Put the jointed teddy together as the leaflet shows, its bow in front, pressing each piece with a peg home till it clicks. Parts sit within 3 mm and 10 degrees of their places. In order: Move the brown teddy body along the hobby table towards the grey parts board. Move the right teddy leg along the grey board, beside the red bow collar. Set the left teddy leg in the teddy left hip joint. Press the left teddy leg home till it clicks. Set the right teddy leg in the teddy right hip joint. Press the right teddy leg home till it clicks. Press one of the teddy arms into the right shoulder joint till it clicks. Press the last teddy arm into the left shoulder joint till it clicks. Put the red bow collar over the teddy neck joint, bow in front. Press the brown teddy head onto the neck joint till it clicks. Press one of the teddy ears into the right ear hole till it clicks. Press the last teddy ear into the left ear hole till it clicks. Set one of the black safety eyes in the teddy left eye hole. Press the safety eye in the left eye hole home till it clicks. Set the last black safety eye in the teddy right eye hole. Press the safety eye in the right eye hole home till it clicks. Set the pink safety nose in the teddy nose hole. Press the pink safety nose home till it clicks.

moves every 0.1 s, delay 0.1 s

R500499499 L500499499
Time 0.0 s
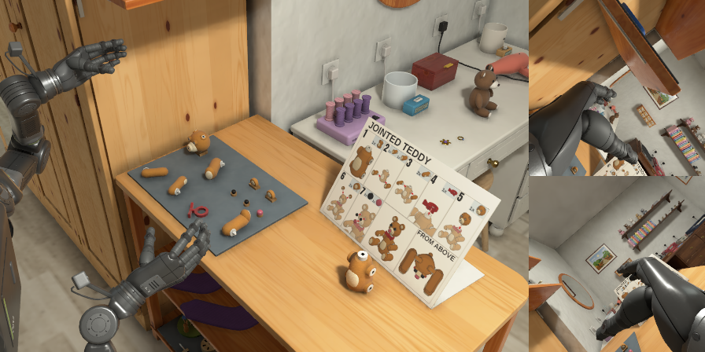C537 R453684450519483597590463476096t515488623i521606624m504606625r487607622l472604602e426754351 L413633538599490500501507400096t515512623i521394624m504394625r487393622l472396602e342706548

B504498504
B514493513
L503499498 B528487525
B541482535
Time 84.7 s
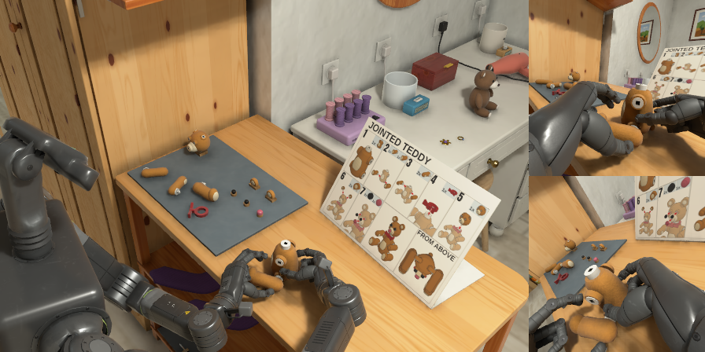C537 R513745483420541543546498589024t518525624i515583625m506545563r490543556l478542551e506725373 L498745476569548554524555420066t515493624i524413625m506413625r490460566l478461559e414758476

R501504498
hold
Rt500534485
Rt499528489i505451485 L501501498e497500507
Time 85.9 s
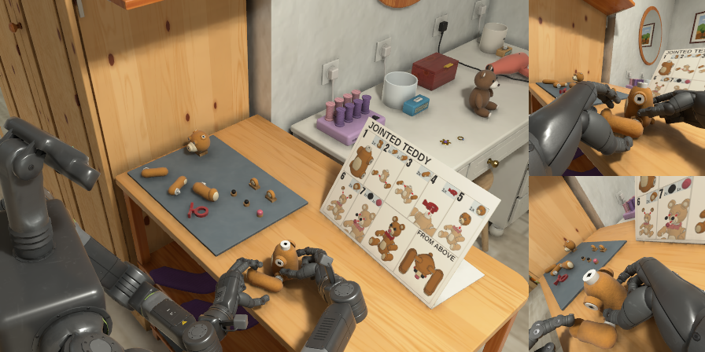C537 R513745484420542542546498589029t515517624i516577626m506545563r490543556l478542551e506724374 L495746470569547555526555421064t516492624i524413625m506413625r490460566l478461559e417756476

Rt498512498i501486498
Rt499522496i502481497 L503501502
Rt500529493i502476495 L504501504
Rt500530492i502475494 L505501505501499500500
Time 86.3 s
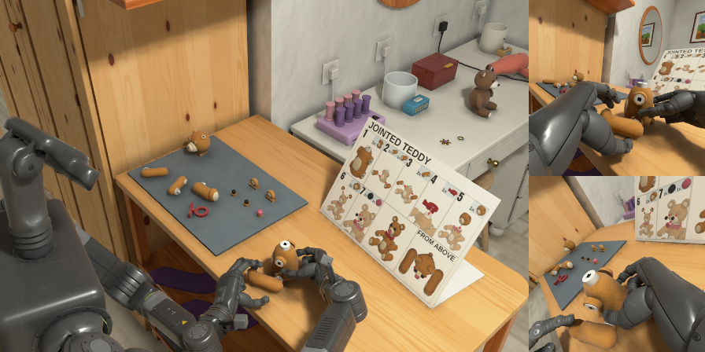C537 R513745484420542542546499589029t515517624i516577626m506545563r490543556l478542551e506724374 L495746470569547555526555421066t515493624i524413625m506413625r490460566l478461559e417756476

Rt500524494i502475494 L505502505
Rt500522495i502476495 L505502505501499500500
Rt499520495i502478495 L505502505
Rt499519496i502479496 L505501505501499500500
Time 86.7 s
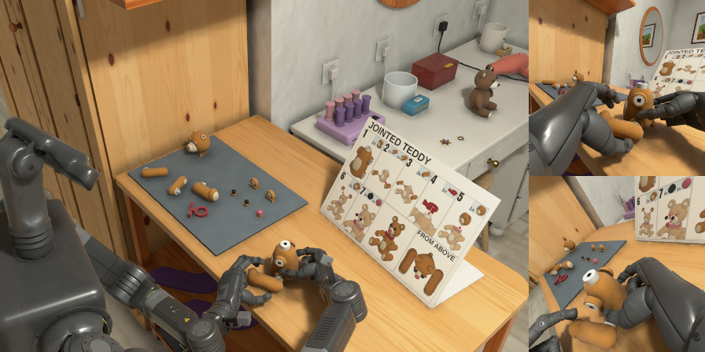C537 R513745484420542542546499589029t515517624i516577626m506545563r490543556l478542551e506724374 L496746472568546557527556422066t515493624i524413625m506413625r490460566l478461559e418756477

Rt499517497i502481496 L504501505e492503504
R502504500 L504501505e491504504
R502506499t499518497 L504502504
R501508498t500524495i501480496 L504502504
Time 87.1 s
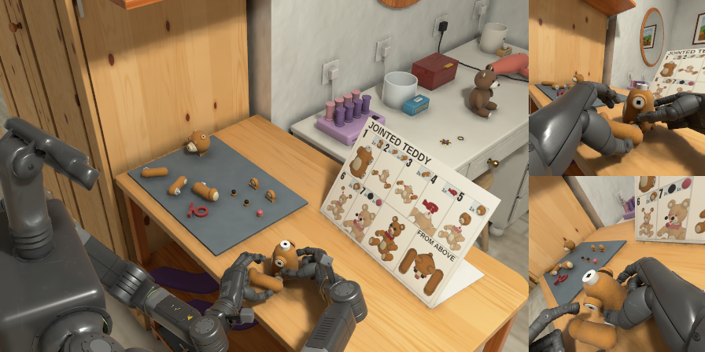C537 R513745484420542542546498589029t515517624i516577626m506545563r490543556l478542551e506725374 L497745475568546557527557422066t515494624i524413625m506413625r490460566l478461559e417756477

R501510497t500528493i501477495 L504502505e491504504
R500510496t500530492i502473494 L505501505e490504503
R500510496t499529491i502469492 L505502506
R500510496t499530490i503465490 L506502507t501497501
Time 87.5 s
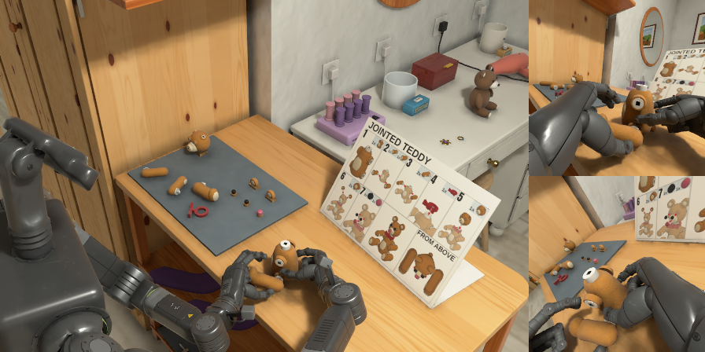C537 R513745483420541543546498589027t517521624i517580626m506545563r490543556l478542551e505725373 L498745476568546557527556422069t514497624i524413625m506413625r490460566l478461559e416756477

R500509496t500534488i504457486 L506502508501499500500t501495501e492504505
R500509496t501538485i505451482 L506502509t502493501e492504504
R500510495t501539484i506448480 L507503510t502490501e493503506
R500512494t502536485 L508503511t502489501e493502507
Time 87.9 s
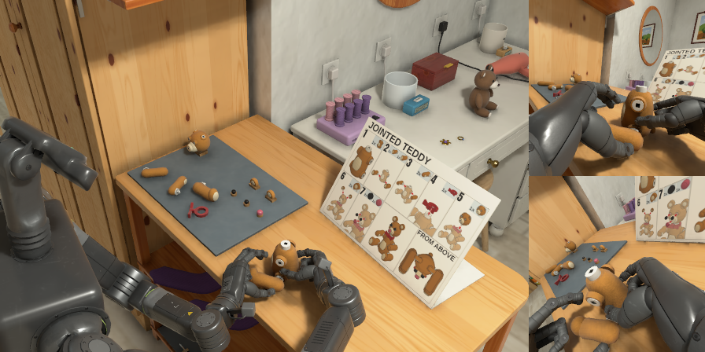C537 R512745483420541543546497589024t516525623i514584625m506545563r490543556l478542551e505726373 L498744477569547556526556421073t514500624i524413625m506413625r490460566l478461559e415757476

R500510495t501532487 L508503512t503487501e492503505
R500509495t500528488i506439479 L507503512t503485501e492503504
R499509494t499523490i505438480 L506503512t502483501
R499509493t499522490i505434478 L507502513t502482501
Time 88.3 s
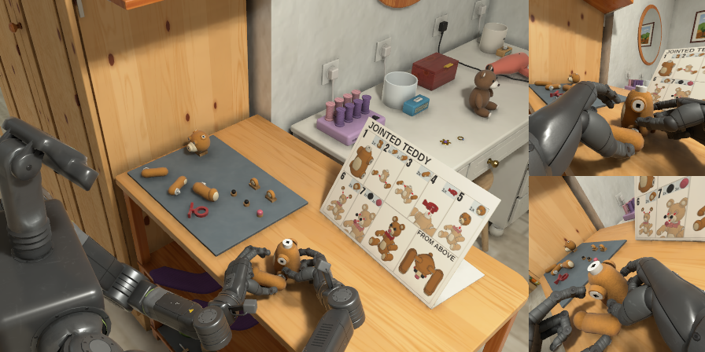C537 R512746482420541544547497588020t517535621i516594624m506545563r490543556l478542551e505726371 L500744479569547555525556421073t515501624i524413625m506413625r490460566l478461559e414757476

R499509493t502524489i505436482 L507502514t502480500
R498509493t502521490i504436484 L508502515t502478500
R497509493t502518492i504435486 L507502515t503476500
R497509492t501514493i504434487 L507502515t503474500
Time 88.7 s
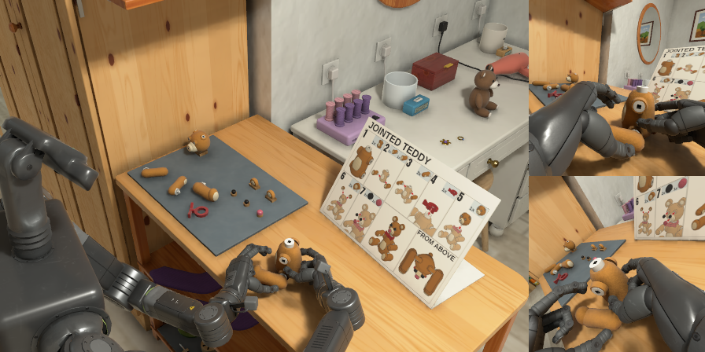C537 R512746481420541544547497588016t518542619i517601621m506546563r490543556l478542551e505726370 L501744480569548554524555420074t514502624i524413625m506413625r490460566l478461559e414757477

R502502500500500500500t500511495i503434489 L501502499500500500500t503472499
Rt500509495 L501502498t504471499
Ri505435490 Lt505472498
Rt501518491i502442490
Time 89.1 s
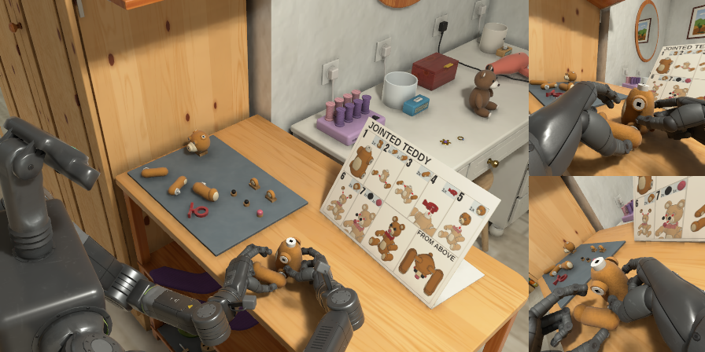C537 R513746482421541546548496587018t518538621i519597623m506545562r490543556l478542551e505726370 L500745479570549552522554419064t512492624i524413625m506413625r490460566l478461559e413758476

Rt501519490 Lt507479499
Lt507481499
Rt500519491i502442490 L503500503
R500505498t501520490i502439488 L500501498t507483499
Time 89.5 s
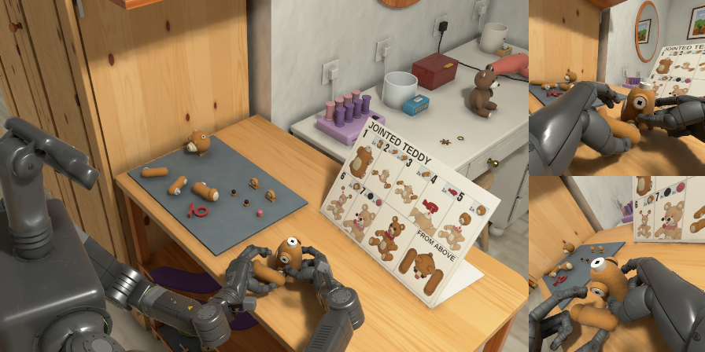C537 R513745482421541546549496587018t519538620i519597623m506545562r490543556l478542551e505726370 L500745479570549552522555419063t513490624i524413625m506413625r490460566l478461559e414758476

R501504499t501522489i503438487 L497501492e499500506
R502502502t501521489i507439488 L496502487t507485499e501498508
R503503503t500521490i509443490 L496503487t504492500e500499505
R503503503t498519492i508447491 L498504490t502500501
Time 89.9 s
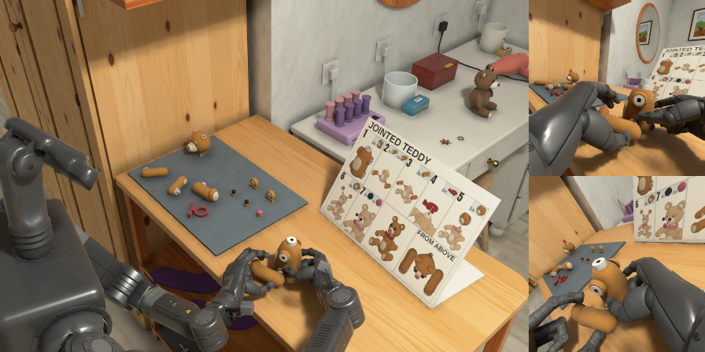C537 R513745483421541545548496588020t519534622i512592623m506545562r490543556l478542551e505726372 L498745475570548554524555420048t520476624i524413625m506413625r490460566l478461559e415757476

Rt499524489 Lt497513501
Rt499522491i507453490 Lt495516500
Rt500523492i506458492 Lt495514500
Rt500523492i506460492
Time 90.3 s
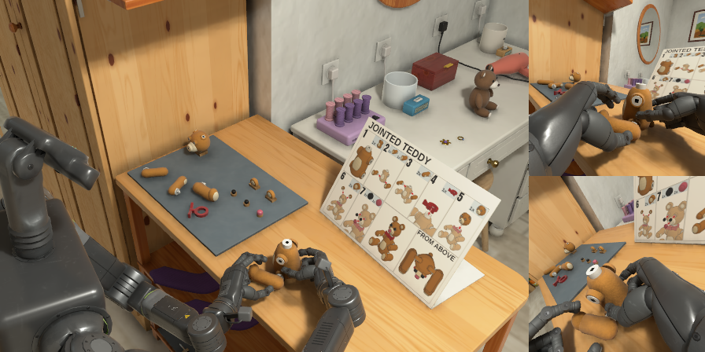C537 R513745483421541545548496588025t516525623i513584625m506545562r490543556l478542551e505726372 L497745473569548554524555420060t517488624i524413625m506413625r490460566l478461559e415757476

Rt500523493i506464493
Rt499523494i503467493
Rt500522494i503469493 L501501499t500501500
hold
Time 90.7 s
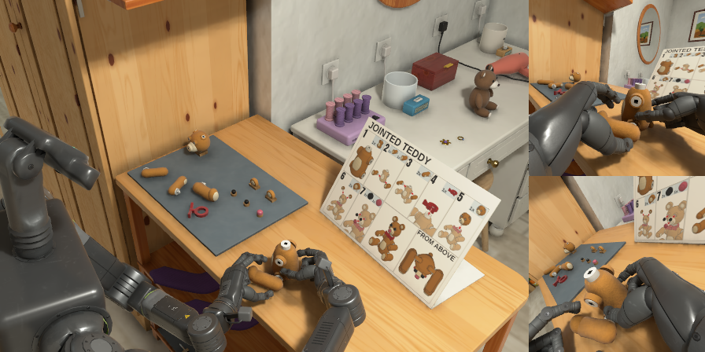C537 R513745483421541545548496588027t517521624i515580626m506545562r490543556l478542551e505726372 L497745473569548554524555420065t515493625i524413625m506413625r490460566l478461559e415757476

Rt500521494i503471494
Ri502472494
Rt500527492i503469493
Rt500529491i503468492
L496497495e497501508
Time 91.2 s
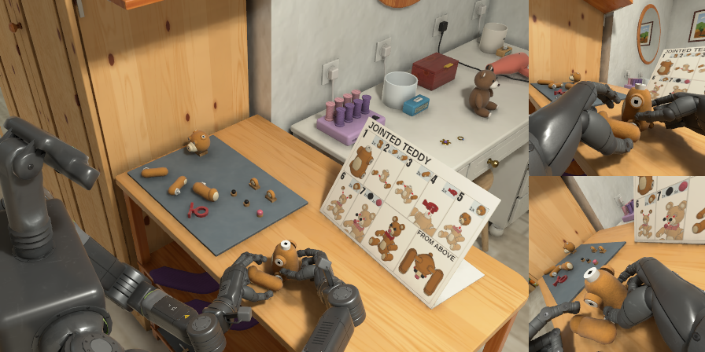C537 R513745483421541545548496588027t517521624i514580626m506545562r490543556l478542551e505726372 L497745473569548554524555420066t515493625i524413625m506413625r490460566l478461559e415757476

Rt500526493i504468493 L487491488e496501507
Rt500524494i505469493 L479483485500500504500e491504501
Rt499523494 L474477487500501509500e485508492
Rt499522494i503471494 L475474498500502514500e485508494
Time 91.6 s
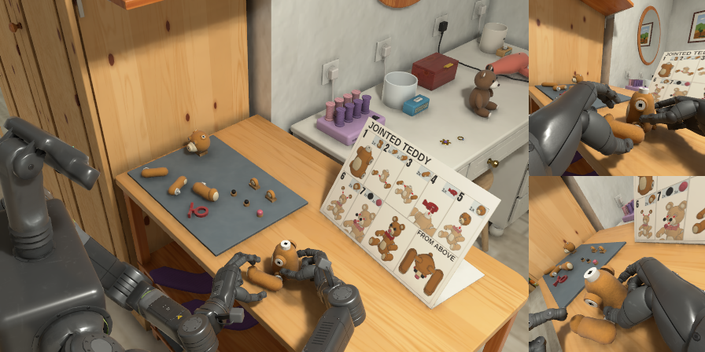C537 R513745483421541545548496588027t517520624i515580626m506545562r490543556l478542551e505726372 L491740469568550554522556420066t515493625i524413625m506413625r490460566l478461559e414758474

Rt499521495i502473495 L481474512500502518500e489505501
L488478524500503519500e494502507
Rt500525493i503472494 L493482527500503520500e497500509
L495485528500503520500e500499508
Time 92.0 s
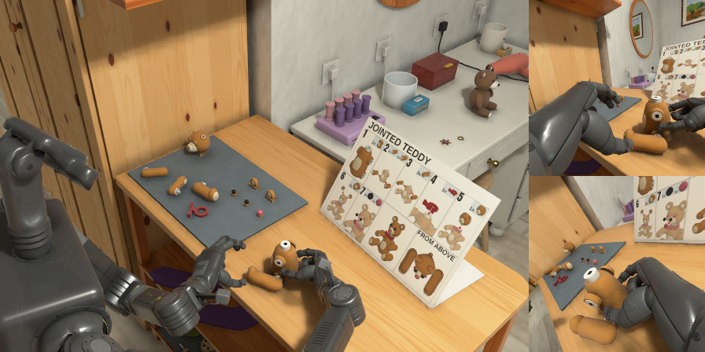C537 R513745483421541545548496588027t517520624i514580626m506545562r490543556l478542551e505726372 L482730474556566551505558419066t515493625i524413625m506413625r490460566l478461559e413758474

Rt499523494 L497486527500502520500e503498505
Rt500524494i504471494 L498489527500503520500e503498503
Rt500525493 L499491527500503520500e505497502
L499492527500503520500e506496501
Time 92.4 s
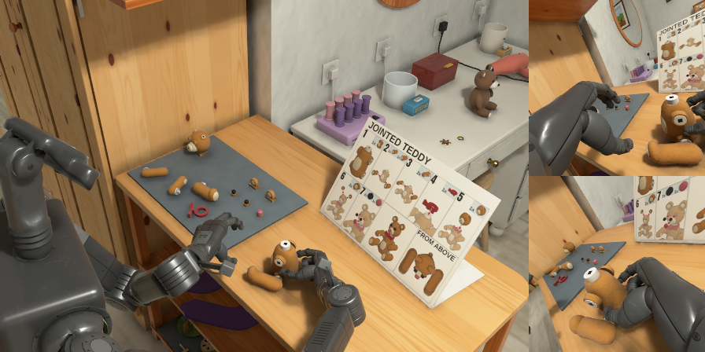C537 R513745483421541545547497588027t517520624i515580626m506545562r490543556l478542551e505726372 L480725485538579548485556419066t515493625i524413625m506413625r490460566l478461559e417756475

Rt500524494 L499493526500503520500e507496500
Rt500526493i503470493 L499494526500503520500e508495500
L500496526500503520500e508495501
L500497527500503521500e509494501
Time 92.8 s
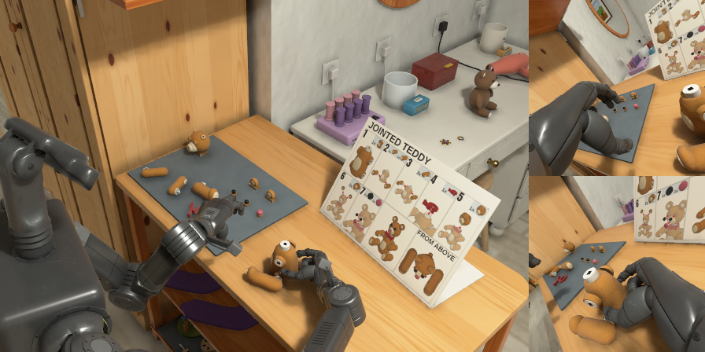C537 R513745483421541544548497588027t517520624i516580626m506545562r490543556l478542551e505726372 L478722496516587546467549419066t515493625i524413625m506413625r490460566l478461559e422754473

L500498528500503521500e509493503
L500499527500503520500e508493505
L500500528500503520500e508493507
L500502528500503520500e506494510
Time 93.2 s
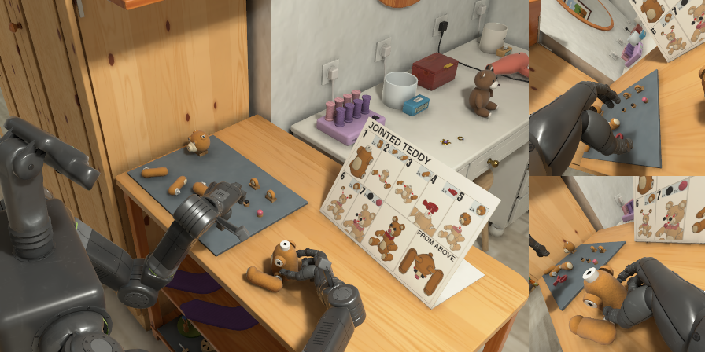C537 R513745483421541544548497588027t517520624i516579626m506545562r490543556l478542551e505726372 L476721507493589545451536421066t515493625i524413625m506413625r490460566l478461559e427750474

L500503529500503520500e505494513
L500504530500503520500e503494516
L499505532500503520500e501495518
L498508533499503520500
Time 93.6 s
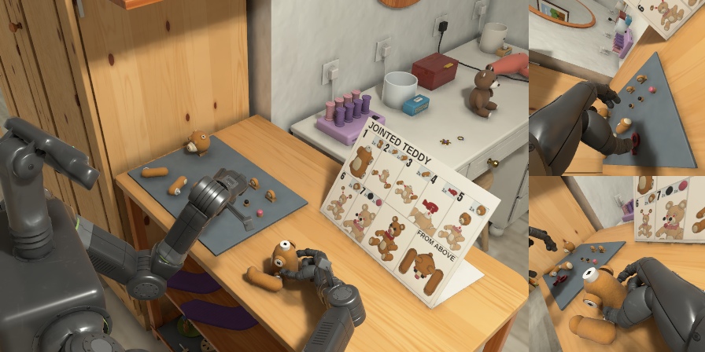C537 R513745483421541544548497588027t517520624i516579626m506545562r490543556l478542551e505726372 L474722519470584546440520423066t515493625i524413625m506413625r490460566l478461559e430746479

L497510535499503520500
L495514539500503518500e487500533
L493519544500502515500e480504534
L489525545500501509500
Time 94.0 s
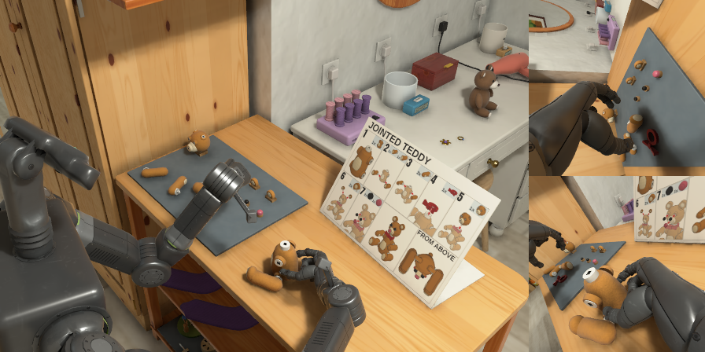C537 R513745483421541544548497588027t518520624i516579626m506545562r490543556l478542551e505726372 L471725534451573547434503425066t515493625i524413625m506413625r490460566l478461559e428745490

L486530543500501504500
Rt501525493i502470493 L485531534
L486528525
L491519514
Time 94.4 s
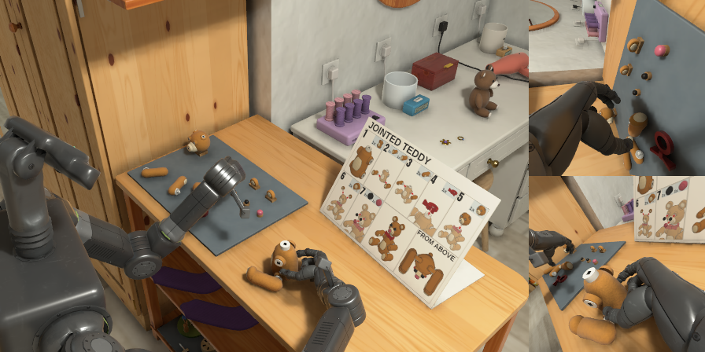C537 R513745483421542544547497588027t518520624i516579626m506545562r490543556l478542551e505726372 L465736550447571547433498426066t515493625i524413625m506413625r490460566l478461559e418750494

L497510506
Rt500524494i503471493
hold
hold
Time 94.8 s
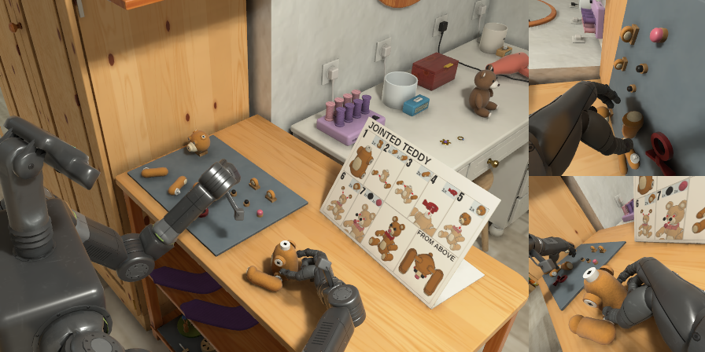C537 R513745483421541544547497588027t518520624i516579626m506545562r490543556l478542551e505726372 L463739553447571547433499426066t515493625i524413625m506413625r490460566l478461559e416751495

Rt500522494i502472494 L497510504501499499500t500497500i499505501m500503501
L492517508502499498500t500496500i499506501m500505501
L489521510t500496500i500506500m500505500
Rt500522495i503474495 L491519510t500496500i500504500m500505500
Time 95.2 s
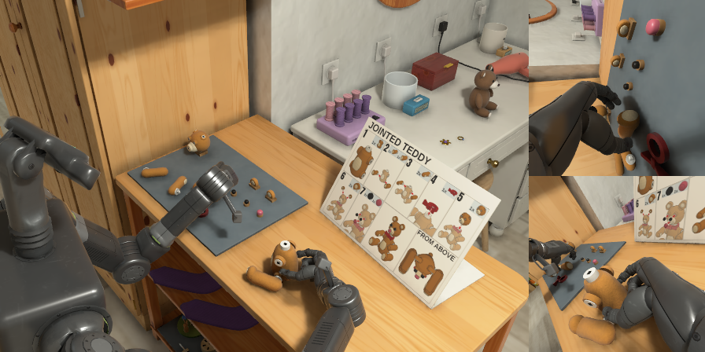C537 R513745483421541545548496588028t518519624i515579626m506545562r490543556l478542551e505726372 L460744555448571548433501425057t515490625i523418626m506418626r490460566l478461559e412754494

Rt500521495i503475495 L493515507t500496500i500503500
L496511505t500496500i500502500
Rt499520495i502476495 L499506502t500492499i500505499m500504499r500500499l501500499
Rt499522495 Lt500499500i500501500m500501500r501500500l501500500
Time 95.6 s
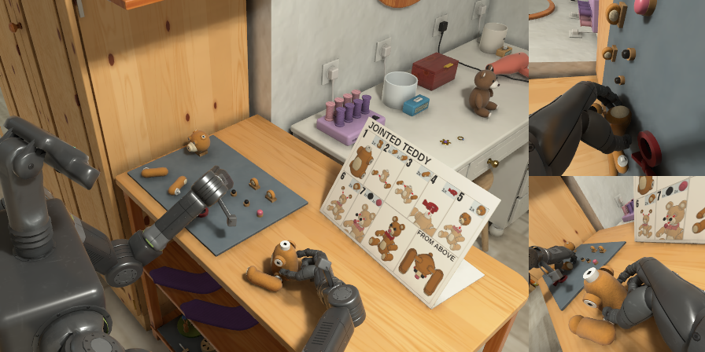C537 R513745483421541545548496588028t518519624i515579626m506545562r490543556l478542551e505726372 L458749558448571548433501425049t515485624i524422625m506421625r490460566l478461559e408755494

Rt500523494i503475495 Li500499500
hold
Lt500501500
Rt500528492i502472493 Lt500494500i500506500m500506500r499500500
Rt500530491i502470492 Lt500488500i500512500m500512500
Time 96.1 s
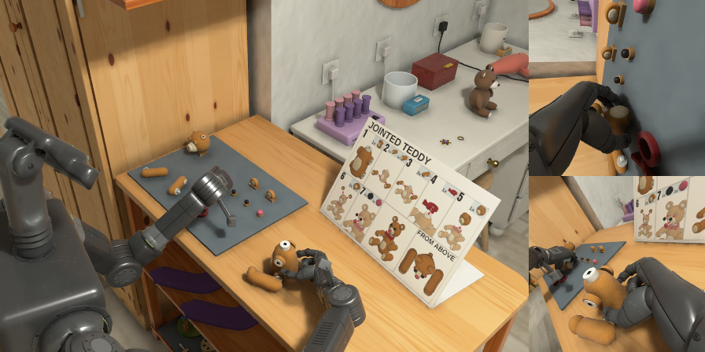C537 R513745483421541544547497588028t518520624i516579626m506545562r490543556l478542551e505726372 L458749557448571548433501425049t515485624i524421625m506422626r491460566l479461559e408755494

Ri503469492 Lt500488500i500512500
Rt500525494i504470493 Lt500489498i499505499m500505498r500500499l500499499
Rt500523494i504472494 Lt502474492i498511497m500512495r500500497l500500498
Rt500521495i503475495 Lt504460482i498518493m499519491l501500497
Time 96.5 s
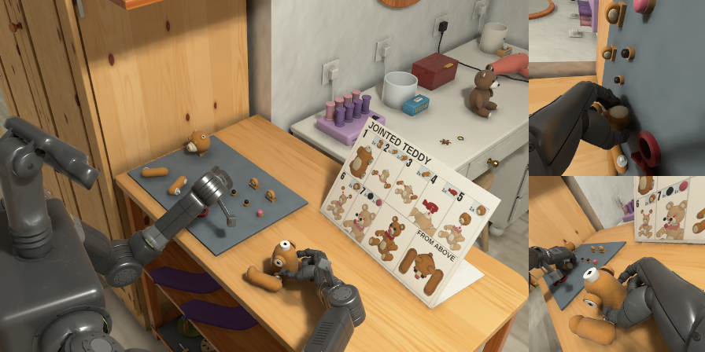C537 R513745483421541545547496588027t518519624i515579626m506545562r490543556l478542551e505726372 L457749557448571548433501425030t515476624i523431625m506431625r490460566l479461559e408755494

Rt499519496i502477496 L502494499t504460482i498521493m499520491r500500497l501500497
Rt499518496i502478496 L503482499t504462483r500500497
Rt499517496 L511472492t504464484i498520493r500500497l500500498
Rt499518496 L524470482t503467486i498518494m500518493r500500497l500500498
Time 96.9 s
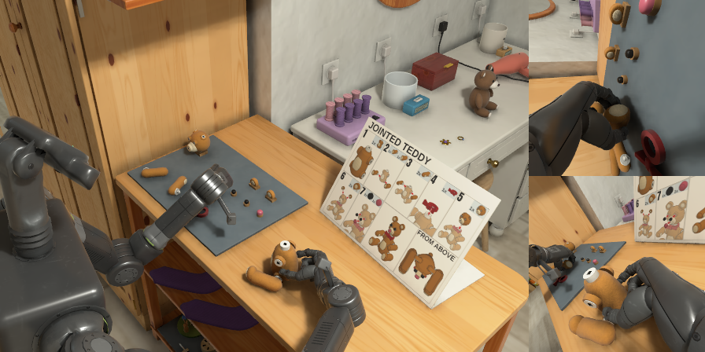C537 R513745483421541544547497588028t518519624i515579626m506545562r490543556l478542551e505726372 L458744557448571548433502425027t516473624i524431625m505431625r490460562l479461556e411753495

Rt500524494i503476495 L531477475500504501500t502472489i498515496m500515495r500500497l500500498
Rt500527493i503473494 L530488476500511501500t502475492i498512497m500512496l500499498
Rt500529492i503471493 L524497480500517500500t501478493r500499497l500499498
L520500484500520500500t501480494i499511497m500511496
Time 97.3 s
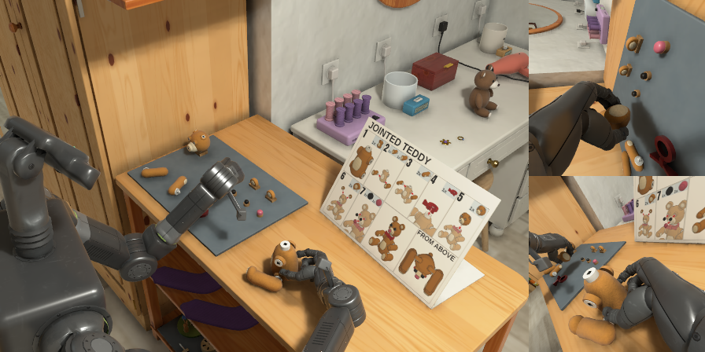C537 R513745483421541544547497588028t518519624i515579626m506545562r490543556l478542551e505726372 L469736548452570553427501432028t516474624i523431625m506431625r490460559l479460553e419750493

Rt499524494 L516503486500521500500t501481495i499510498m500510497l500499499e483508503
Rt499523494i503472494 L515503488500521500500r500499499l500499499e480508508
Ri503473494 L514503489500521500500t501476492i499512497m500512496e476505517
Rt499521495i503475495 L514504489500520501500t502475491r500498499l500499499e473501527
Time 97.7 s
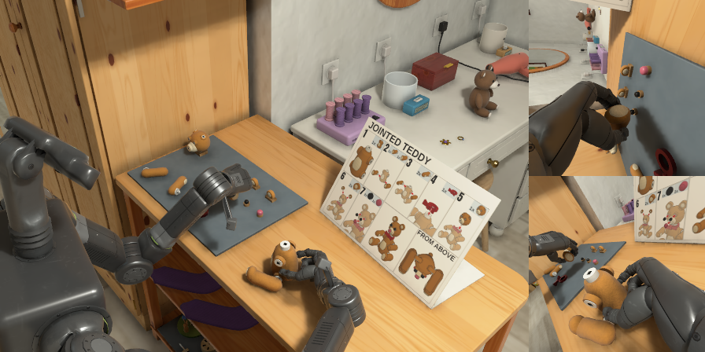C537 R513745483421541544547496588028t517519624i514579626m506545562r490543556l478542551e505726372 L475736543469570564410501456029t515475624i523431625m506431625r490459557l478459551e414752495

Ri503476495 L513505490499520501500t502472491i499515496m500515495e471500527
Rt499520496 L512504490499521500500m499516495e474501519
L511504490499521500500t502471490
L511504491500521500500t502472491m499515495
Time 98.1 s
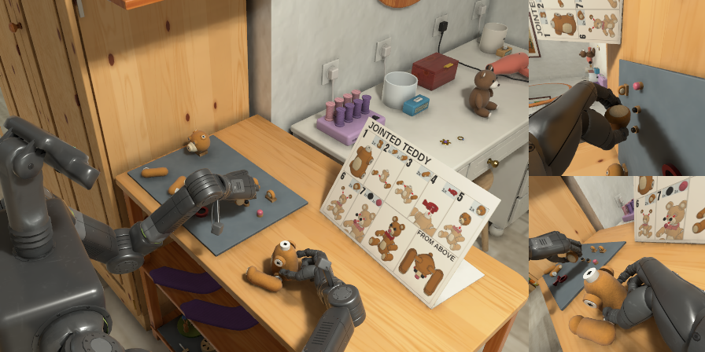C537 R513745483421541544547497588028t517519624i515579626m506545562r490543556l478542551e505726372 L481737539488570570401501483028t515475624i524432625m506432625r490457556l478458551e407752502

Rt499522495 L511505492500520500500t502475492i498512497m500513495
L512505492500520500500t501477493i498511497m500512496
Rt499523494 L511505493499520500500t501479494i498510497m499511496r499499500
Rt499525494i503475495 L511504493499521500500t501480494
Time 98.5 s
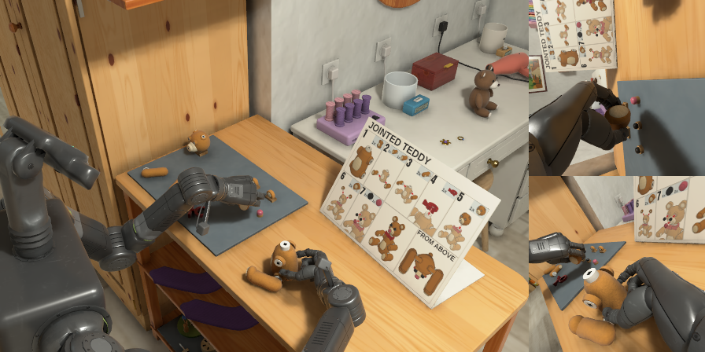C537 R513745483421541544547497588028t517519624i515578626m506545562r490543556l478542551e505726372 L485738536508570571401500511028t515475624i524432625m507432625r490457556l478458551e402752506

L510505493500521500500i499509498m499510497
Ri503474494 L511505493500520500500
L510506493500520500500t502478493i499511497m500511496
Rt499523494 L510505494500520500500t502476493i499512497m500513495
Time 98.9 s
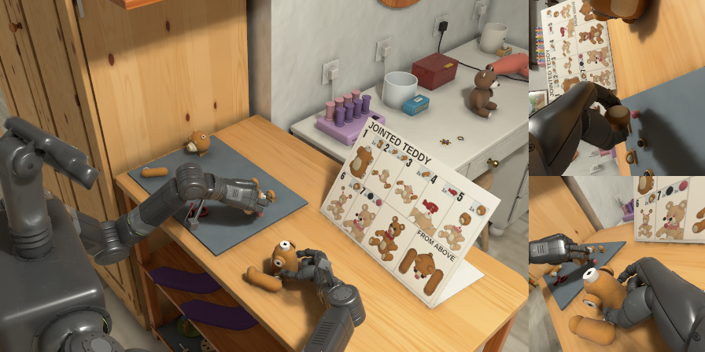C537 R513745483421541544547497588028t517519624i515578626m506545562r490543556l478542551e505726372 L490739533528570566408500539029t515475624i524431625m506431626r490457556l478458551e397750510

L510506494499521501500
L511505494499521501500
L511505494500520500500i498512497e487494512
L511505494500521500500e489494510
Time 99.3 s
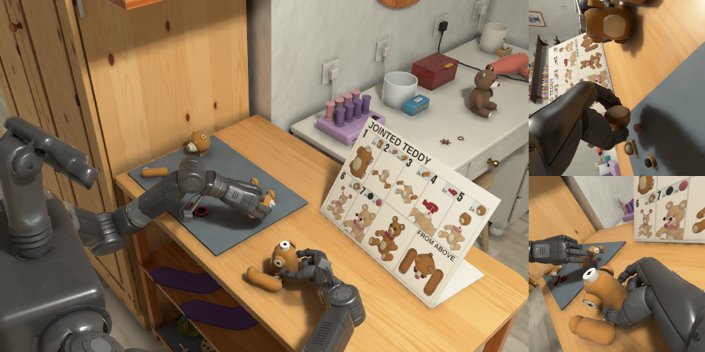C537 R513745483421541544547497588028t517519624i515578626m506545562r490543556l478542551e505726372 L494741530545570555423499564028t515475624i524432625m506432625r490457556l478458551e395747516

L511505494500521500500t502477493i498511497m499512496
L511506494500521500500
L511507494499520500500
L511506494499520501500
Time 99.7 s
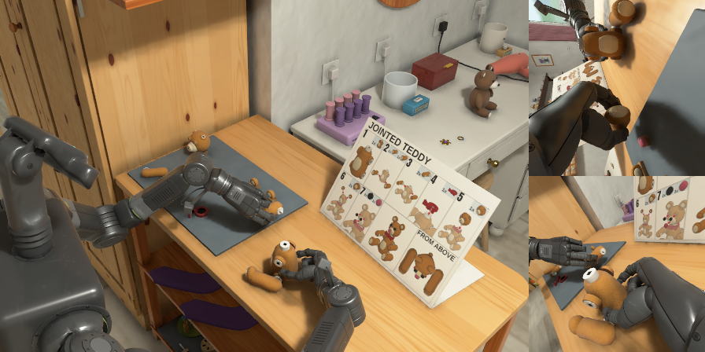C537 R513745483421541544547497588028t517519624i515578626m506545562r490543556l478542551e505726372 L498743527559570540444499583028t515475624i523432625m506432625r490457556l478458551e396743519

L511506493500520501500
L512506493500521500500
L512506493500521500500
L512506493500521501500
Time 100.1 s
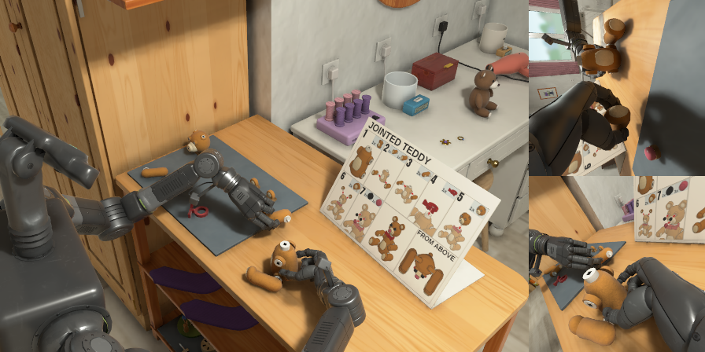C537 R513745483421541544547497588028t517519624i515578626m506545562r490543556l478542551e505726372 L502744524568570522470499595028t515475624i523432625m506432625r490457556l478458551e402739521

L512507492500520501500
L512507491500520500500
L511507490500521500500
L511507490500521501500
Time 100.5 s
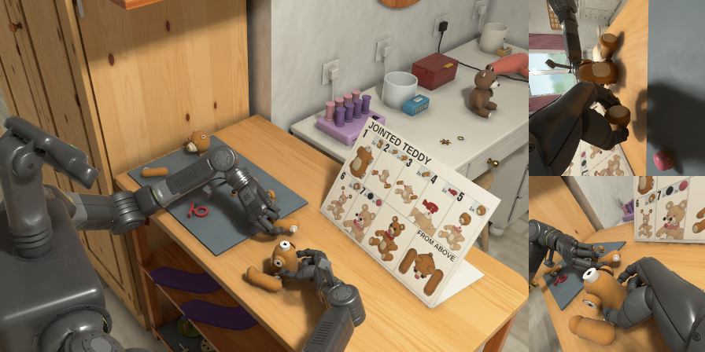C537 R513745483421541544547497588028t517519624i515578626m506545562r490543556l478542551e505726372 L506747520571570502498499600028t515475624i523432625m506432625r490457556l478458551e411734521

L511507488500520501500
L510507487500520501500
L507507485500519500500
L504506484500518500500
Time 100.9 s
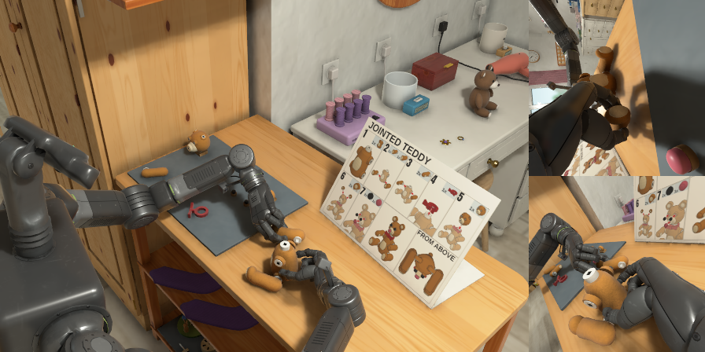C537 R513745483421541544547497588028t517519624i515578626m506545562r490543556l478542551e505726372 L510749514568571482527499596028t515475624i523432625m506432625r490457556l478458551e421728519

L501505484500515501500t501477493
L498503485501511501500
L497502487500507501500
L499502493500503500500
